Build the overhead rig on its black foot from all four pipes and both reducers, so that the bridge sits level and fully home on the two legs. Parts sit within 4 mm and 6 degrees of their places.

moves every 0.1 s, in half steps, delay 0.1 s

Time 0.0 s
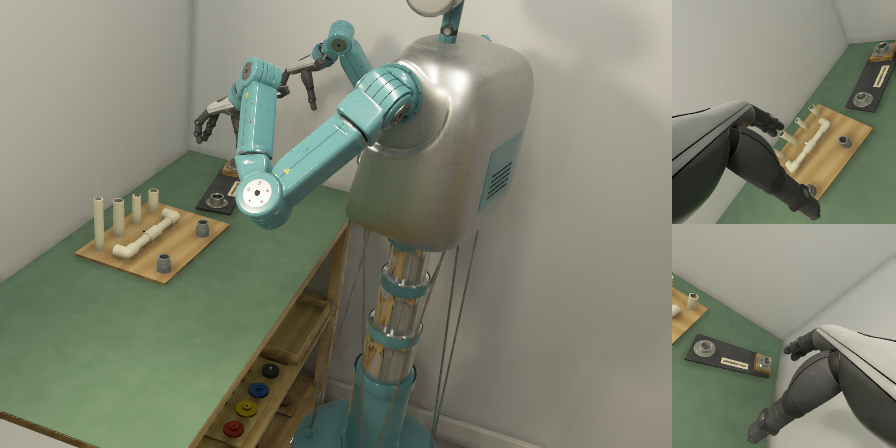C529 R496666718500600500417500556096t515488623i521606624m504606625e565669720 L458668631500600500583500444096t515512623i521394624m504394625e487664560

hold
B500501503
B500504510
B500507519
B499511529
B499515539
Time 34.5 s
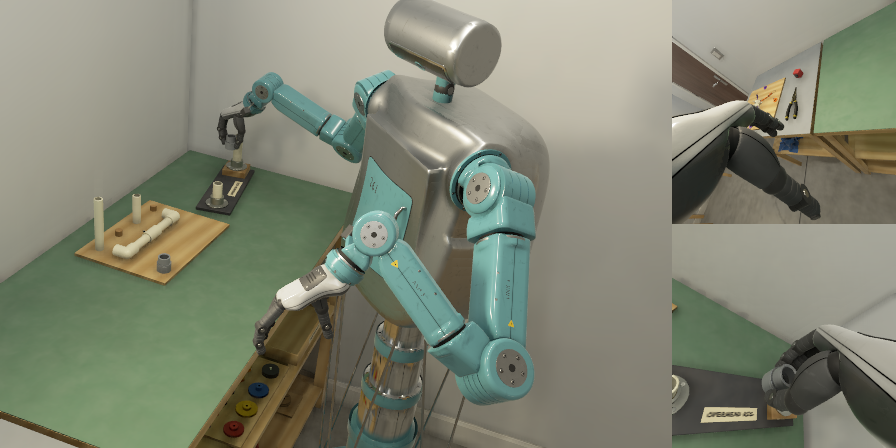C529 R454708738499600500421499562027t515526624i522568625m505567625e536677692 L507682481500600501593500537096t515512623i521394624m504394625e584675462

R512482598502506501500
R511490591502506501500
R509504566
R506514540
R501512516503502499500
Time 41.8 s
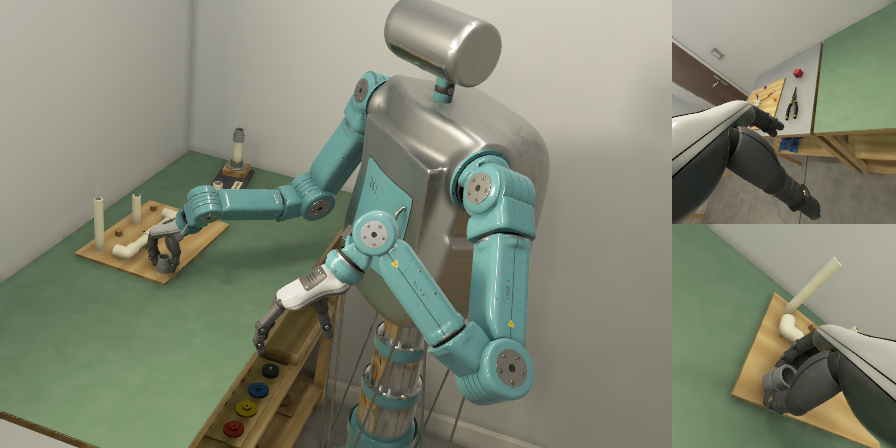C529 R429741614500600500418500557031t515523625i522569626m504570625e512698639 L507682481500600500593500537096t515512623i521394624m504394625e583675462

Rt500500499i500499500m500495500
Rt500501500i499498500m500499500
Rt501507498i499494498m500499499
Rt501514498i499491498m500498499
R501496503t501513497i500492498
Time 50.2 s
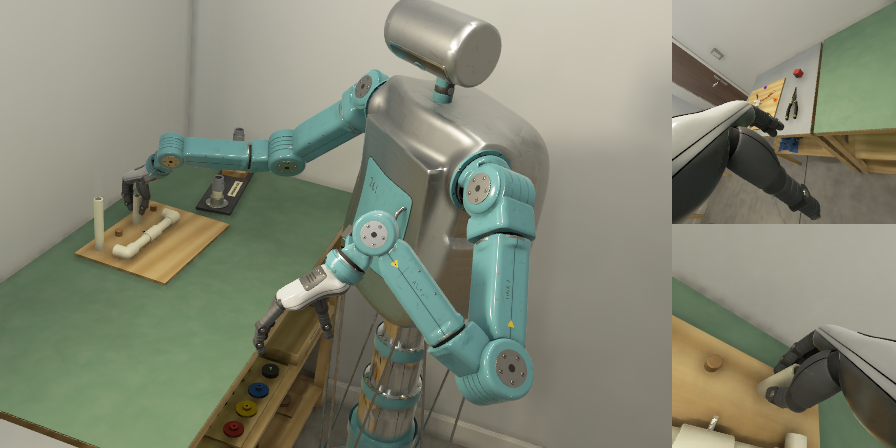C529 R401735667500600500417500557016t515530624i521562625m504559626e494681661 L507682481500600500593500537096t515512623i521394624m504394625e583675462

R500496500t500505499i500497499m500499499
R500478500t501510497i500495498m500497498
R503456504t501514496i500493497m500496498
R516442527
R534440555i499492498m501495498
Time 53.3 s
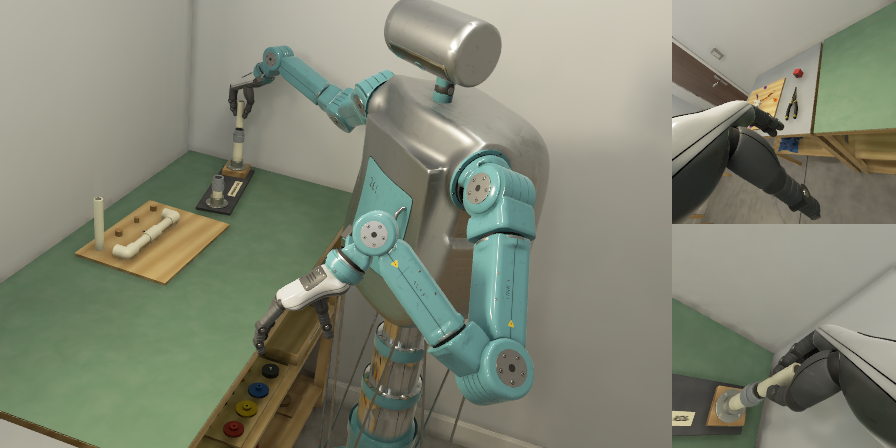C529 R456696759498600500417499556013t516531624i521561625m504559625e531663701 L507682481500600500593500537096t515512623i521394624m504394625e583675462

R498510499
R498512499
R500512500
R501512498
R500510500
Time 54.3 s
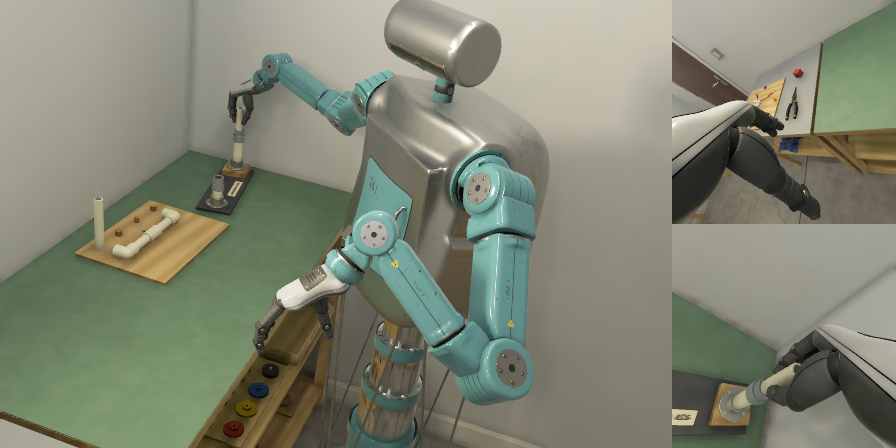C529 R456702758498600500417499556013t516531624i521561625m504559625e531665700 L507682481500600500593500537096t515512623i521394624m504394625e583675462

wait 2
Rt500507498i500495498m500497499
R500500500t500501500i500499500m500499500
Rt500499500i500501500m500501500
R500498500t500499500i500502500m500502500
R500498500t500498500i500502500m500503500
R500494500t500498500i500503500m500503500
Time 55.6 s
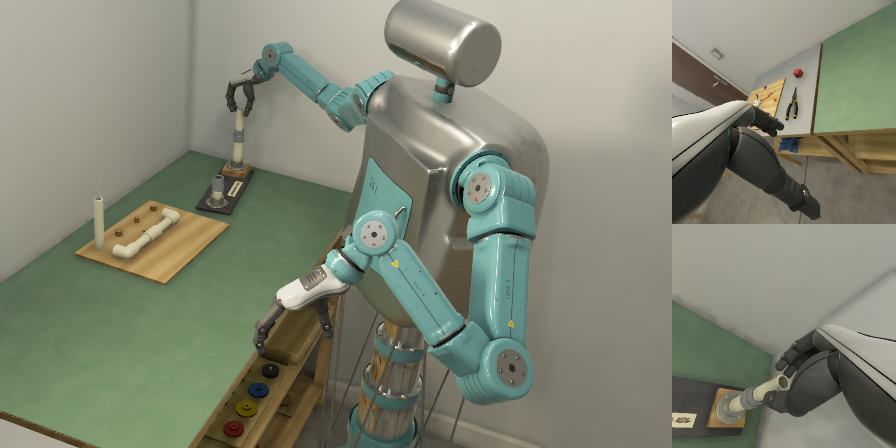C529 R454690755498600500416498555032t515523624i521570625m504571626e531662701 L507682481500600500593500537096t515512623i521394624m504394625e583675462

R455480417501490498500
R447500405498490499500
R446506402497492501500
R446510402500492500500
R448512403500492500500
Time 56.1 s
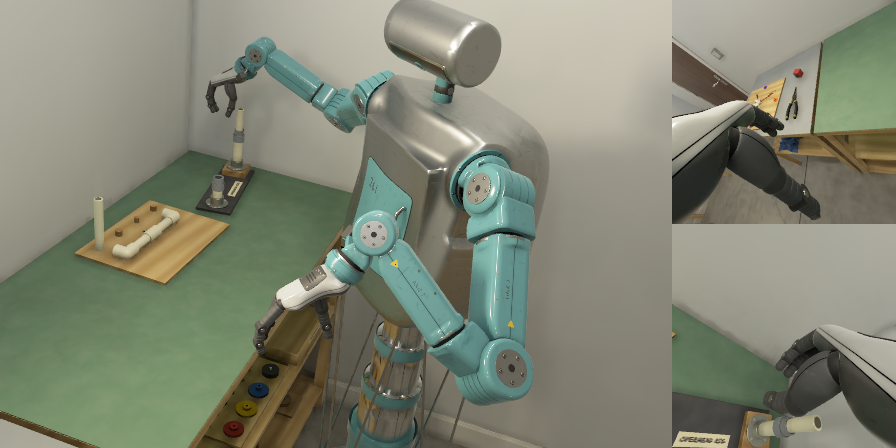C529 R441688731499600501412499548032t515523624i521571625m504571626e529664700 L507682481500600500593500537096t515512623i521394624m504394625e583675462

R448512403498490499500
R448512403497490501500
R446512402497490501500e470488497
R446512402498492499500
R448512403500492500500
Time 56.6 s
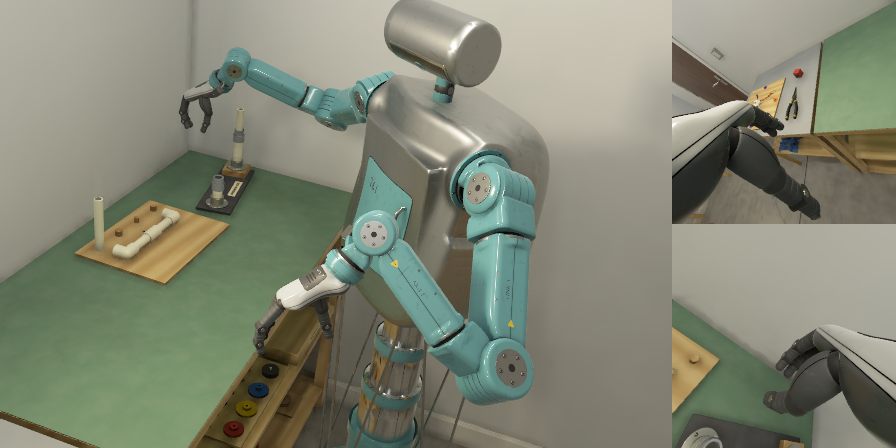C529 R428691705500600501409500541032t515523624i521571625m504571626e521662699 L507682481500600500593500537096t515512623i521394624m504394625e584674462

R447512405499490502500
R446512404499490502500
R448512403497490501500
R448512403497492501500
R446512404498492499500
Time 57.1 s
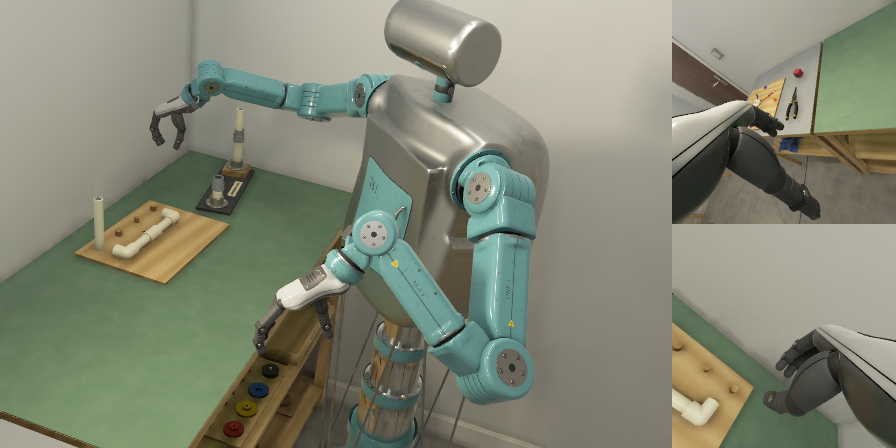C529 R413695677500600500406500533032t515523624i521571625m504571626e506659693 L507682481500600500593500537096t515512623i521394624m504394625e584674462

R446512402500490500500
R446512402499490502500
R446512402499492502500
R446512402500492500500
R449514401500492500500
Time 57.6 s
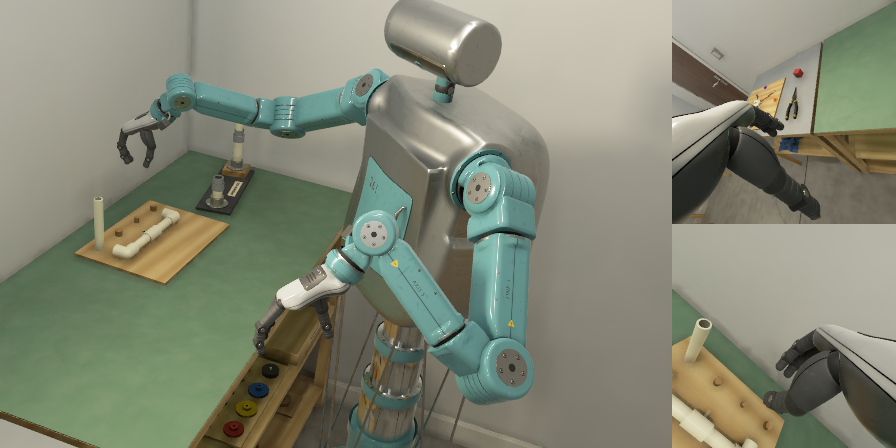C529 R399698651501600500403501525032t515523624i521571625m504571626e490666674 L507682481500600500593500537096t515512623i521394624m504394625e584674462

R448516403499492502500
R450518408499490502500
R455518417500490500500
R467520438500494500500
R480522462
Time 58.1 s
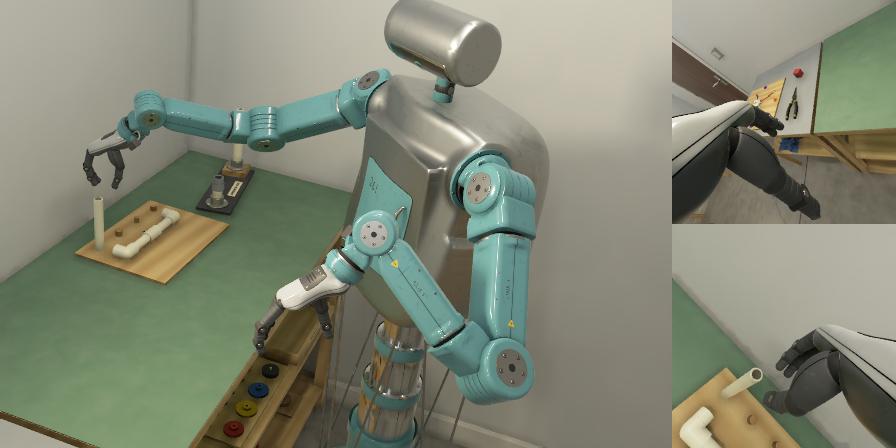C529 R388703630501600500402501519032t515523624i521571625m504571626e479665654 L507682481500600500593500537096t515512623i521394624m504394625e584674462

R492514483499498502500
R497504496
hold
hold
hold
R500518500
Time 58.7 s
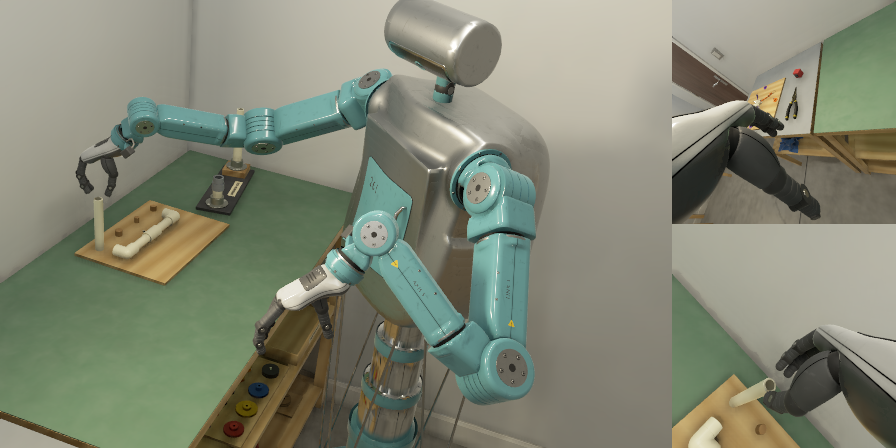C529 R387705629500600500402500518032t515523624i521571625m504571626e479665652 L507682481500600500593500537096t515512623i521394624m504394625e584674462

R500538500
R500556500502500501500
R502562501t500503500i500497500m500496500
R502554501t500505500i500495500m500494500
R500536500t500505500i500495500
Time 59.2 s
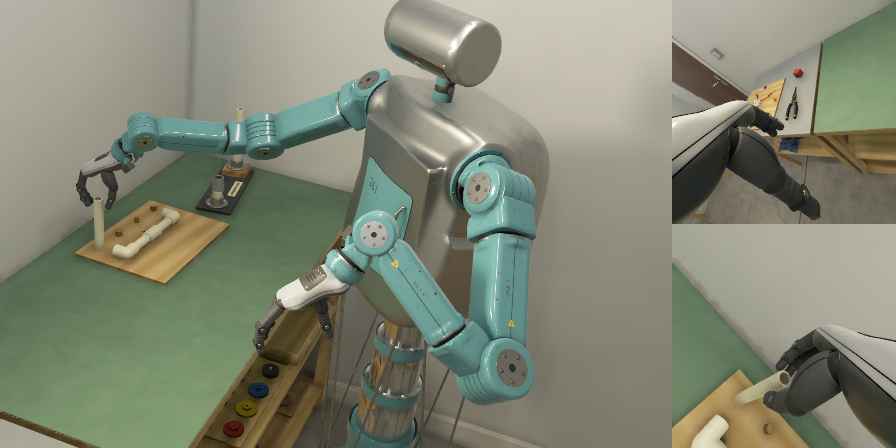C529 R387716629500600501402500518030t515524624i521569626m504569626e480669650 L507682481500600500593500537096t515512623i521394624m504394625e584674462

R500520500t500504500i500494500m500494500
Rt500504500i500494500m500494500
Rt500504500i500494500m500494500
Rt500504500i500494500m500494500
Rt500499500i500499500m500494500
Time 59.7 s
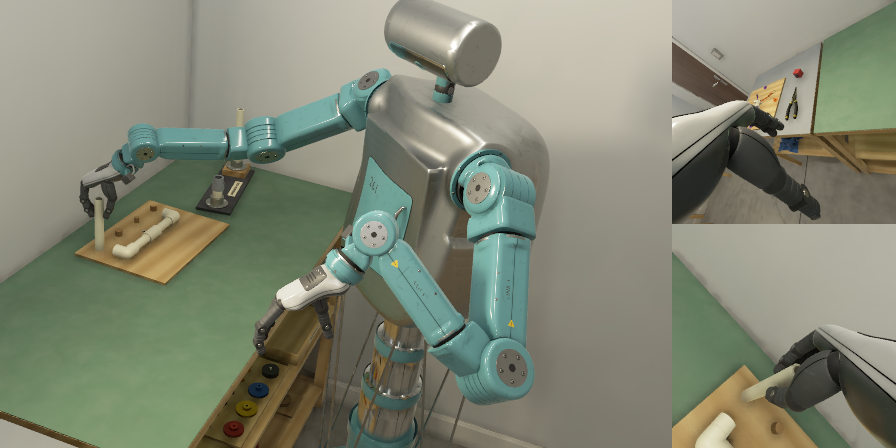C529 R387720629500600501402500518016t515529625i521562626m504560626e480670649 L507682481500600500593500537096t515512623i521394624m504394625e584674462

Rt500503499i500497499m500498499
Rt500509497i500494498m500498498
R500496500t501515496i500492497
R500478500t500511497i500494498
R503458504i499494498m500497499
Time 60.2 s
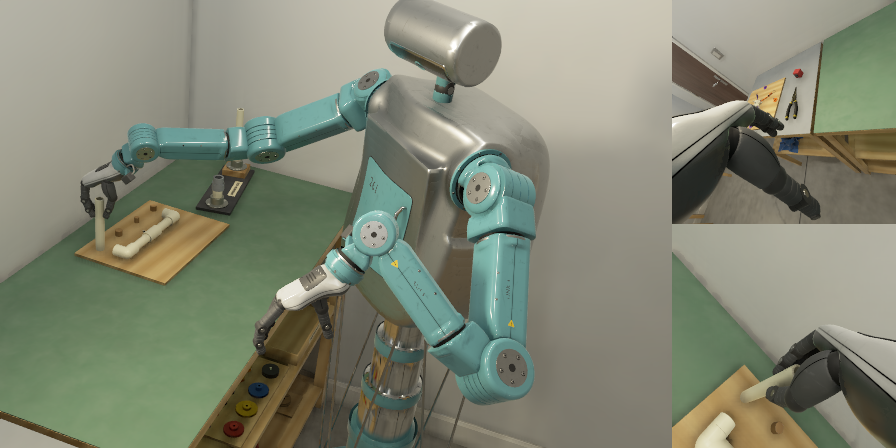C529 R387719629500600501402500518013t515531624i522560626m504559625e480669650 L507682481500600500593500537096t515512623i521394624m504394625e584674462

R521446525499502502500i499493498
R542446548500504500500t501509498
R556454568500504500500t501510498m501496498
R562466575t501511497i499492497
R565474579498502499500t501513496i499491497m501495498e553492595
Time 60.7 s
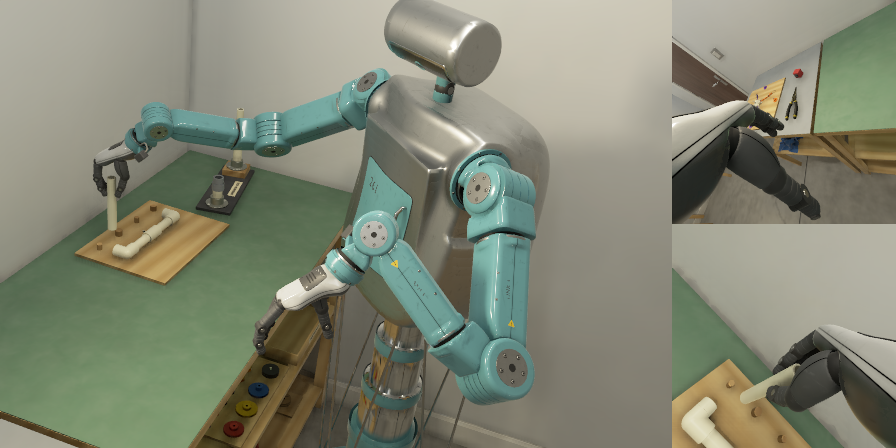C529 R396707640499600501402499520013t515531624i521560626m504559625e488670667 L507682481500600501593500537096t515512623i521394624m504394625e584674462

R567478580498504499500e556482592
R568480582i500491497
R566480581501504498500
R566482581
R567482580498504499500
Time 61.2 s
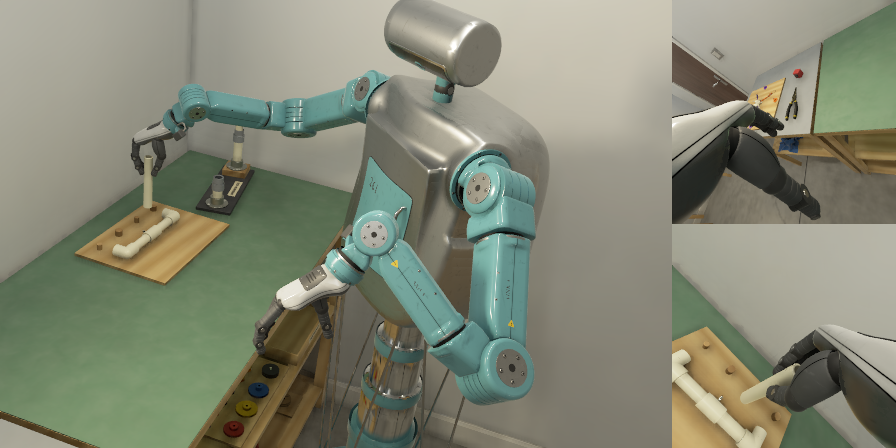C529 R413701661499600501403498523013t515531624i521560626m505559626e505663690 L507682481500600501593500537096t515512623i521394624m504394625e584675462

R567480578
R566478577500502500500e575484542
R563480578
R566482581501504498500
R568484582
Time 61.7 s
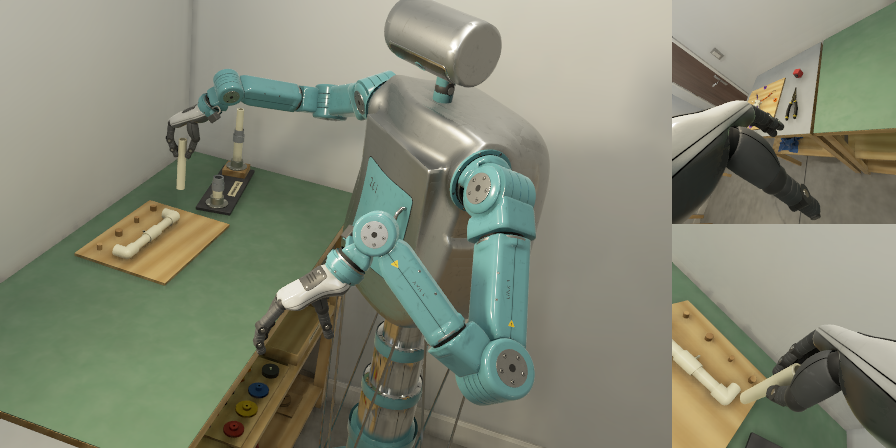C529 R430696682498600500403498525013t515531624i522560626m505559626e525661700 L507682481500600501593500537096t515512623i521394624m504394625e584675462

R568486582501504498500
R565494579501504498500
R557502571501506498500
R541512550
R523518531
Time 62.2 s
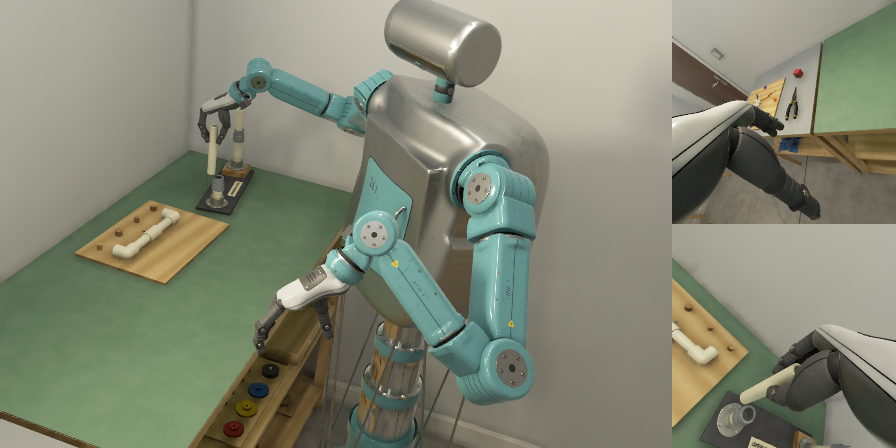C529 R447694702498600500404498528013t515531624i522560626m505559626e541667699 L507682481500600501593500537096t515512623i521394624m504394625e583675462

R511514514502500501500
hold
hold
hold
hold
R498504499
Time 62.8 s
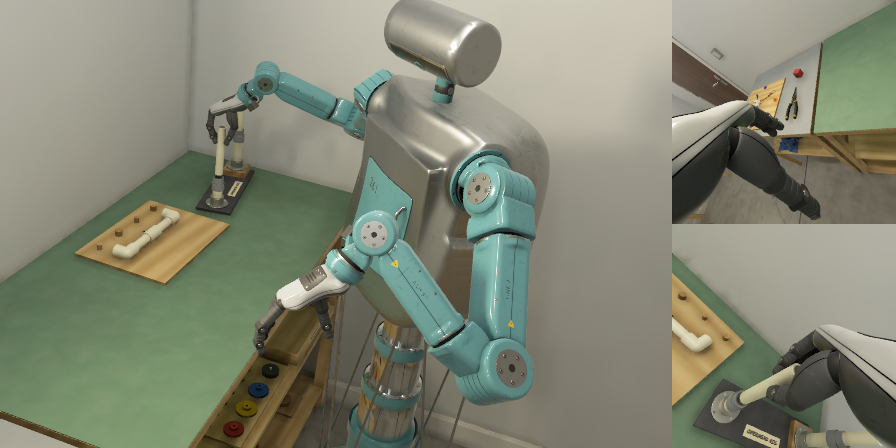C529 R449696704498600501404498528013t515531624i522560626m505559626e543668699 L507682481500600500593500537096t515512623i521394624m504394625e583675462

R499510497
R501512498
R500512500t502513497m500495498
R500512500
R500512500
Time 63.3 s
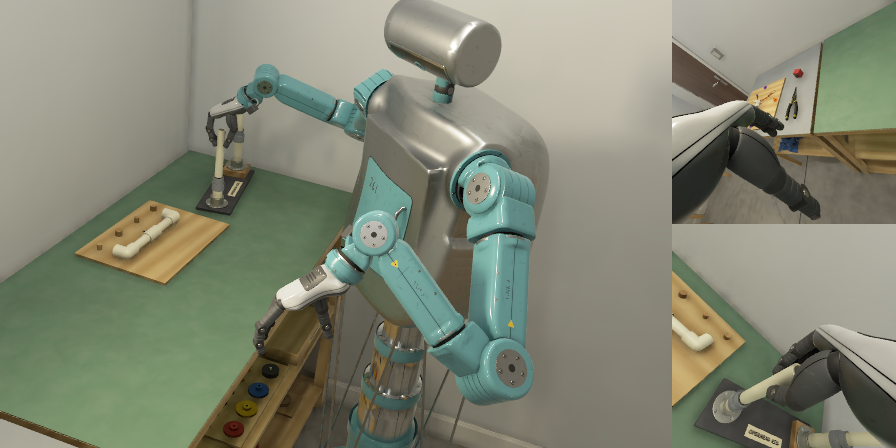C529 R449698704498600501404498528013t516531624i522560626m504559626e543669698 L507682481500600500593500537096t515512623i521394624m504394625e583675462

R500512500
R500512500
R500512500
R500512500
R500508500
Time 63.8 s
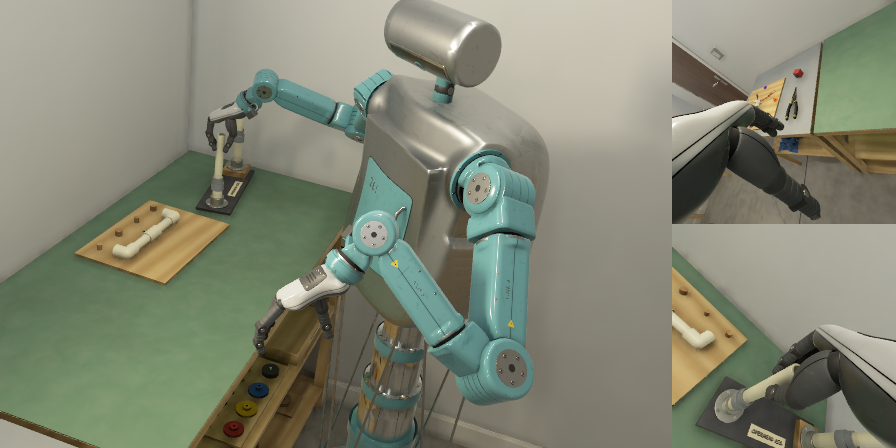C529 R449702704498600501404498528013t516531625i522560626m504558625e544670697 L507682481500600500593500537096t515512623i521394624m504394625e583675462

R500504500
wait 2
Rt500508498i499495498m500497499
R500500500t500501500i500499500m500499500
Rt500499500i500501500m500501500
R500498500t500498500i500501500m500502500
Rt500498500i500502500m500502500
R500494500t500498500i500503500m500503500
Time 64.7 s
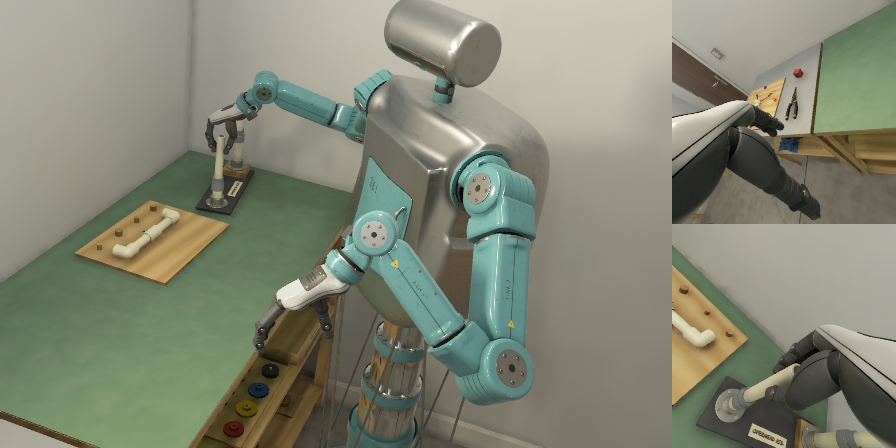C529 R449702704498600501404498528017t516528625i521562626m504560626e544670697 L507682481500600500593500537096t515512623i521394624m504394625e583675462

R500474500t500494500i500508500m500509500
R499450497t499500500i500502500m500504500e491478514
R493430490t499495500i500506500m500507500
R486430478499502497500t499494500i500506500m500507500
R469470453t500494500
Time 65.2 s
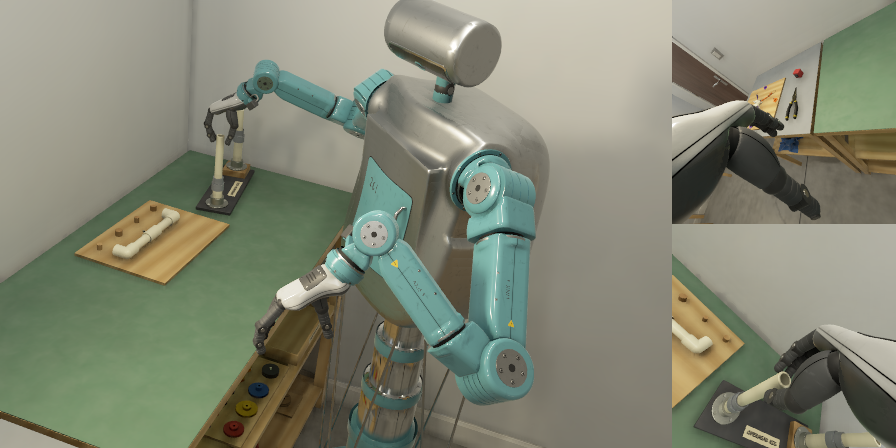C529 R447689702498600501404498529031t515523625i521569626m504569626e540665700 L507682481500600500593500537096t515512623i521394624m504394625e584675462

R453520430498504499500
R449552421
R450562422500502500500
R451568424500502500500e447490495
R452570427
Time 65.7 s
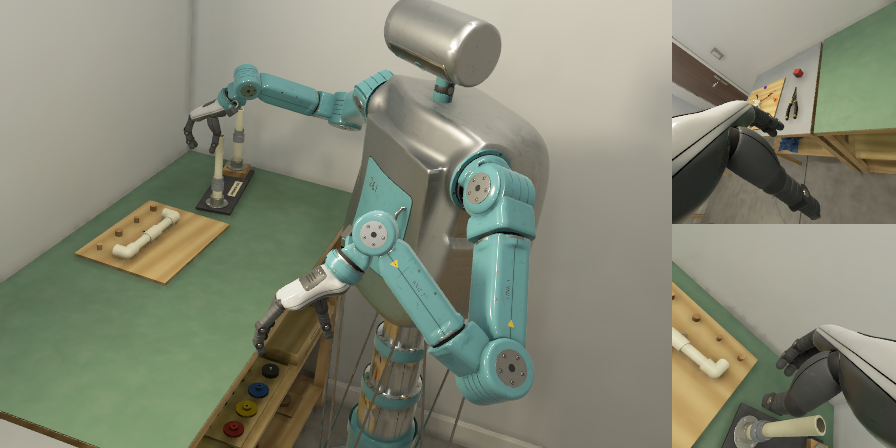C529 R436699684500600501405499531038t515520625i522573626m504573626e526663700 L507682481500600500593500537096t515512623i521394624m504394625e583675462

R452572427497502501500
R452572427497502501500
R452572427
R453572425500502500500
R454572428
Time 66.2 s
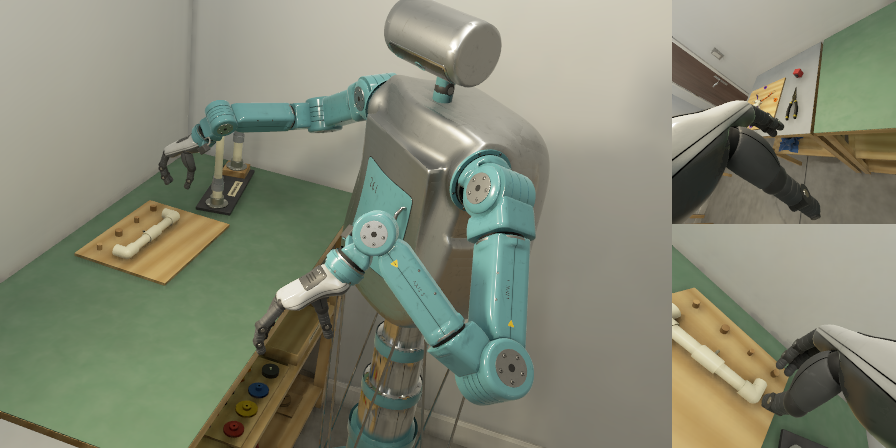C529 R424717665500600500406500533038t515520625i521573626m504573626e511671689 L507682481500600500593500537096t515512623i521394624m504394625e583675462

R460568435
R472558452499500502500
R483542470
R493522486
hold
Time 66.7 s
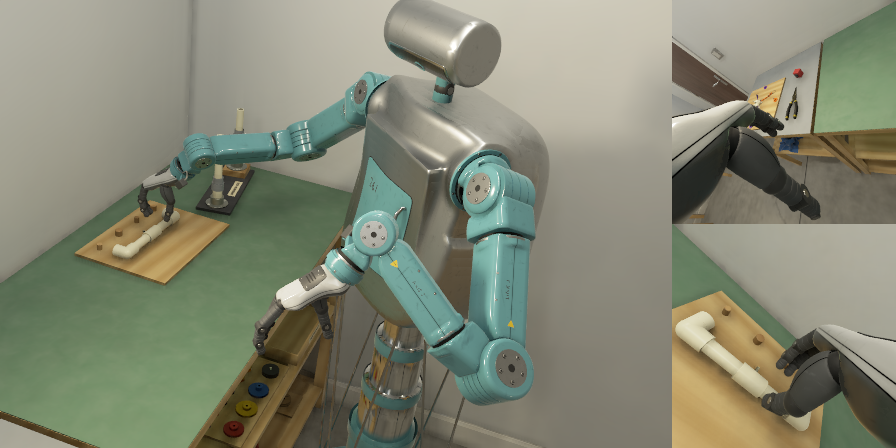C529 R416732653500600500406500534038t515520625i521573626m504573626e505679677 L507682481500600500593500537096t515512623i521394624m504394625e583675462

R500502500
hold
hold
R499520502
R499540502500502500500t500505500i500496500m500496500
R500546500t500508500i500493500m500494500
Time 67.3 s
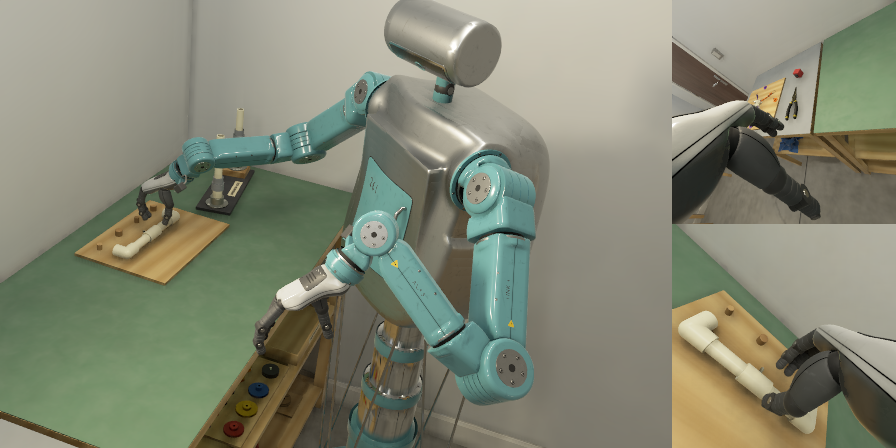C529 R416736653500600500406500534037t515520625i521572626m504573626e506681675 L507682481500600500593500537096t515512623i521394624m504394625e583675462

R500538500m500494500
R500522500t500506499i500493499m500494499
Rt500501499m500494499
Ri500498500m500494500
Rm500495500
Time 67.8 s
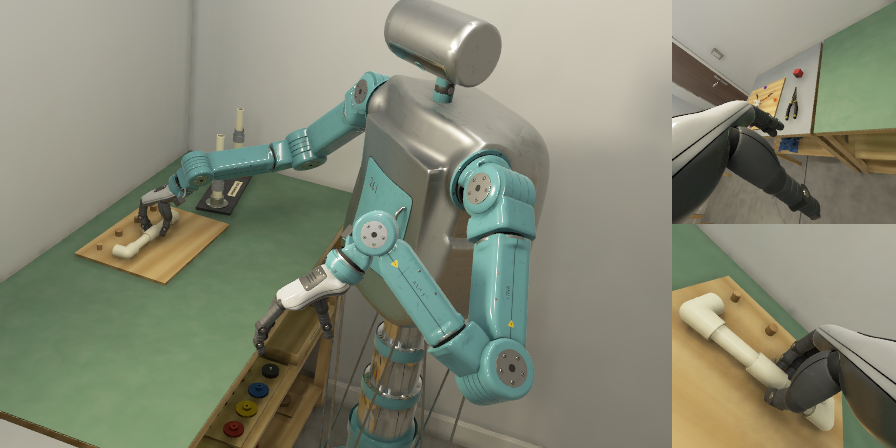C529 R416741653500600500406500535024t515525624i522566626m504563625e506682673 L507682481500600500593500537096t515512623i521394624m504394625e583675462

Rt500501500m500501500
Rt500505499i499496499m500500499
Rt501510498i499493498m500499499
Rt501513497i499492497m500496498
hold
R500496500i500492498m500496499
R500480500
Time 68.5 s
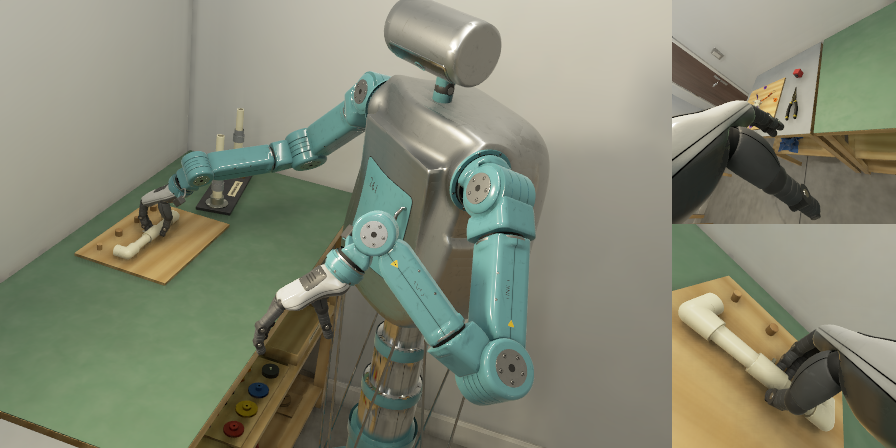C529 R416741653500600500406500535021t515527624i521565625m504562625e506682673 L507682481500600500593500537096t515512623i521394624m504394625e583675462

R501460503497502501500
R503446508490510502500
R506442516480518504500
R510442522475524506500
R512444526474526508500
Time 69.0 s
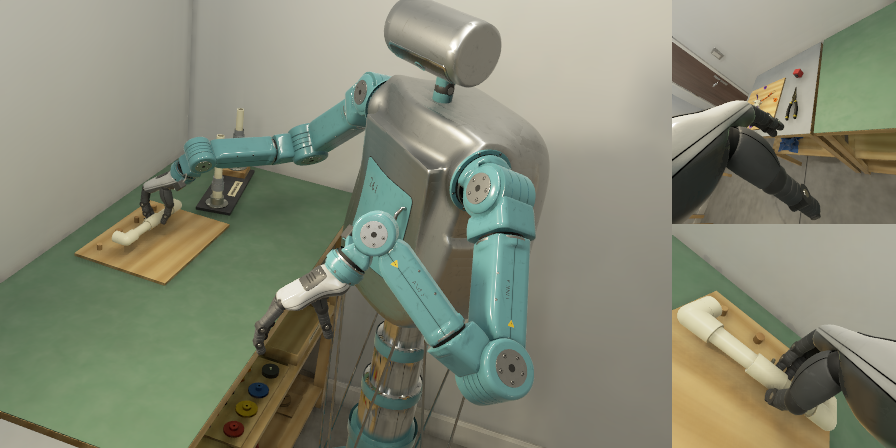C529 R417728655496599488411502545021t515527624i521565626m504562625e509680679 L507682481500600500593500537096t515512623i521394624m504394625e583675462

R514446526474526508500
R515448529472526507500
R516448532473526505500
R517450534473526505500
R519452535474526508500
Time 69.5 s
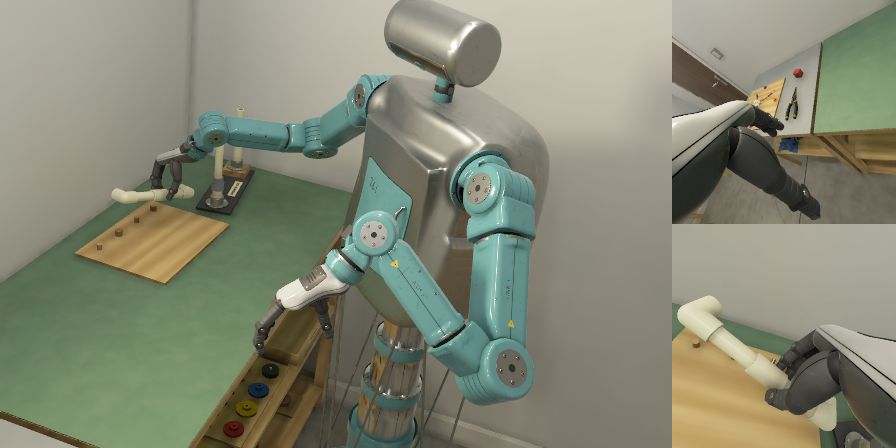C529 R421714663485593467424510564021t515527624i521565626m504562625e517678686 L507682481500600500593500537096t515512623i521394624m504394625e584675462

R519452535474526508500
R517452534473526505500
R517452534473526505500e525502507
R520452533474526508500e526504506
R520452533474526508500
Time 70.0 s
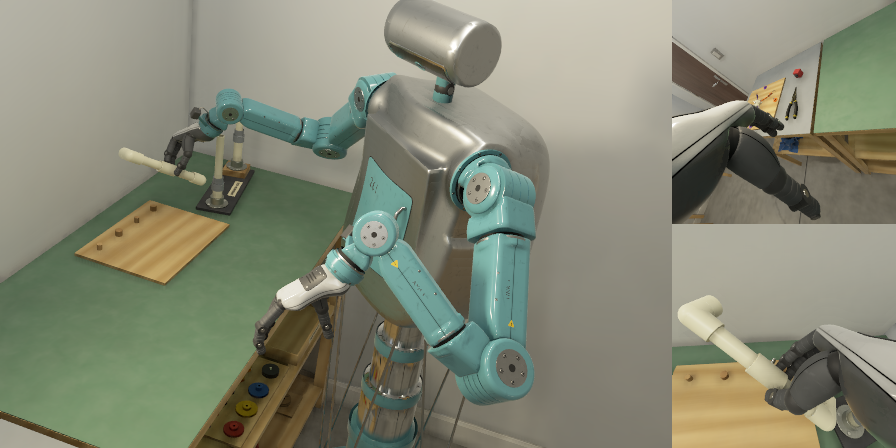C529 R425702670471583452438522575021t515527624i521565626m504562625e524679688 L507682481500600500593500537096t515512623i521394624m504394625e584675462

R519448535474526508500
R521448536475526506500
R522450539475526506500
R522452537472526507500
R521456536472526507500
